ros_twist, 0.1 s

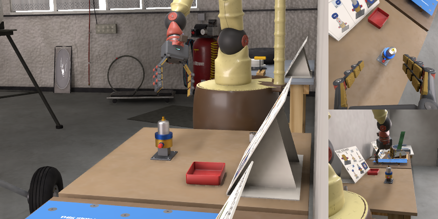R 587 78 211, 48 30 -83, 79 -55 26, 107. Camera 2122 1166 527, -79 -58 -20, -59 81 -3

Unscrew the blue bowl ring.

twist: {linear: {x: 0.069, y: 0.025, z: -0.016}, angular: {x: -0.24, y: 0.18, z: -0.17}}
gripper: {position: 0.102}
